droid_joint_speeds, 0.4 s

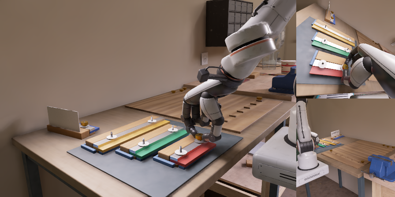R joints -74 -9 137 -64 74 98, 302 290 36, 0 0 -100, 94 -35 0, 7, tips 21 45 155, 27 85 157, 9 63 99, -14 59 88, -30 57 79. Torso joints 435. Camera -38 858 317, 67 -71 -24, -73 -68 -4

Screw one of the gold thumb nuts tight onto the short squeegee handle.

[0.00, 0.00, 0.00, 0.00, 0.00, 0.00, 0.90, -0.003, -0.032, 0.005, -0.005, 0.030, 0.005, 0.000, 0.000, 0.000, 0.000, 0.000, 0.000, 0.000, 0.000, 0.000, 0.000]
